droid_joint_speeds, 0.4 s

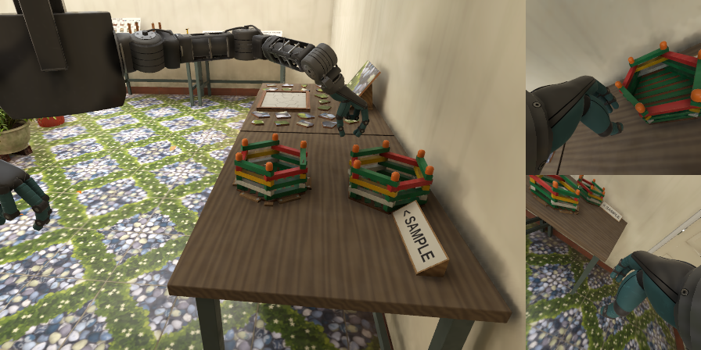R joints 74 39 -69 98 82 -66 -4, 564 -64 953, 0 0 -100, 51 86 0, 61, tips 15 9 125, 23 84 125, 7 84 125, -10 40 66. L joints 70 94 -72 88 57 -75 73, 445 730 935, 0 -1 -100, -30 -95 1, 29, tips 15 -24 125, 24 -69 125, 6 -68 125, -10 -40 66. Torso joints 266. Base. Camera 1148 126 1280, -80 37 -48, 42 91 -1

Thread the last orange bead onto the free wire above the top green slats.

[0.00, 0.00, 0.00, 0.00, 0.00, 0.00, 0.00, 0.37, 0.000, 0.000, 0.000, 0.000, 0.000, 0.000, 0.000, 0.000, 0.000, 0.000, 0.000, 0.000, -0.15, -0.05, -0.08, -0.60, 0.09, 0.32, -0.08, 0.70, 0.000, 0.000, 0.000, 0.000, 0.000, 0.000, 0.000, 0.000, 0.000, 0.000, 0.000, 0.000, 0.000, 0.000, 0.000, 0.000]
